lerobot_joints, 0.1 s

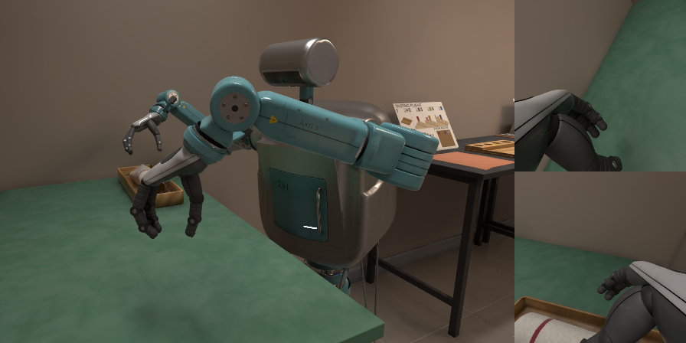R joints 138 124 -84 116 -76 82 -149, 344 -505 150, 23 51 -83, 91 -42 0, 78, tips 15 0 125, 21 94 126, 4 93 125. L joints 112 32 -77 70 99 -72 -14, 657 138 142, 0 0 -100, -61 79 0, 41, tips 15 -19 124, 21 -75 125, 4 -74 125. Torso joints 173. Base. Camera 949 609 365, -70 -68 -24, -70 72 0
{"right_j1.pos": 137.6, "right_j2.pos": 124.3, "right_j3.pos": -83.6, "right_j4.pos": 116.4, "right_j5.pos": -76.3, "right_j6.pos": 82.0, "right_j7.pos": -148.8, "right_grip.pos": 81, "right_thumb_x.pos": 15.4, "right_thumb_y.pos": 0.4, "right_thumb_z.pos": 124.8, "right_index_x.pos": 20.9, "right_index_y.pos": 93.5, "right_index_z.pos": 125.5, "right_middle_x.pos": 3.7, "right_middle_y.pos": 93.3, "right_middle_z.pos": 125.2, "left_j1.pos": 112.2, "left_j2.pos": 31.6, "left_j3.pos": -76.6, "left_j4.pos": 69.8, "left_j5.pos": 98.5, "left_j6.pos": -71.9, "left_j7.pos": -13.7, "left_grip.pos": 42, "left_thumb_x.pos": 15.3, "left_thumb_y.pos": -19.0, "left_thumb_z.pos": 124.3, "left_index_x.pos": 21.4, "left_index_y.pos": -74.8, "left_index_z.pos": 125.3, "left_middle_x.pos": 3.7, "left_middle_y.pos": -74.4, "left_middle_z.pos": 125.3, "t1.pos": 172.9, "forward.pos": 0.0, "left.pos": 0.0, "turn_left.pos": 0.0}

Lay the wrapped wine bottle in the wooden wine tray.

{"done": true}
